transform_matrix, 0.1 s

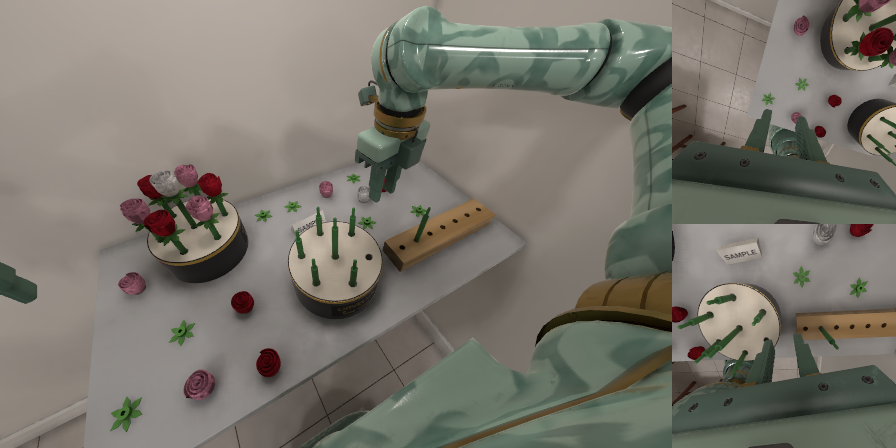R 420 -276 207, 2 1 -100, 18 -98 -1, 28. L 410 210 274, 6 1 -100, 13 -99 0, 34. Base. Camera 160 -37 508, 57 -31 -76, -48 -88 0
right matrix: 0.983 0.180 0.016 0.420 0.180 -0.984 0.012 -0.276 0.018 -0.009 -1.000 0.207; gripper: 0.028
left matrix: 0.990 0.127 0.062 0.410 0.127 -0.992 0.011 0.210 0.063 -0.003 -0.998 0.274; gripper: 0.034
base: 0.000 0.000 0.000

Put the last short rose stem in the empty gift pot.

right matrix: 0.984 0.180 0.011 0.398 0.180 -0.984 0.009 -0.326 0.013 -0.007 -1.000 0.203
left matrix: 0.990 0.128 0.063 0.410 0.127 -0.992 0.012 0.210 0.064 -0.003 -0.998 0.274
